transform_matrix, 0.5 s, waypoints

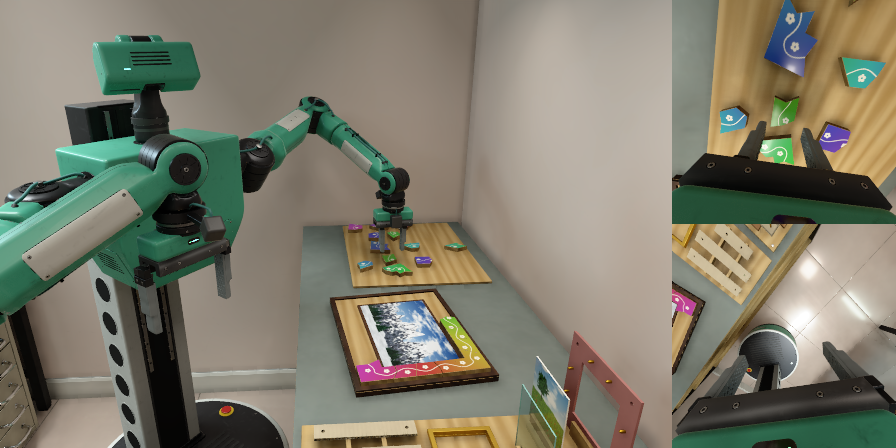R 447 -224 293, 0 -1 -100, 0 -100 1, 110. L 306 594 65, 0 0 -100, 69 72 0, 51. Base. Camera 981 -581 638, -57 75 -35, 80 60 -1
right matrix: 1.000 0.000 -0.001 0.447 0.000 -1.000 -0.008 -0.224 -0.001 0.008 -1.000 0.293; gripper: 0.110
left matrix: -0.721 0.693 0.001 0.306 0.693 0.721 -0.002 0.594 -0.003 -0.001 -1.000 0.065; gripper: 0.051
base: 0.000 0.000 0.000

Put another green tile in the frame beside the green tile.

right matrix: 1.000 0.000 -0.001 0.447 0.000 -1.000 -0.007 -0.225 -0.001 0.007 -1.000 0.293
left matrix: -0.721 0.693 -0.002 0.288 0.693 0.721 -0.002 0.607 0.000 -0.003 -1.000 0.049
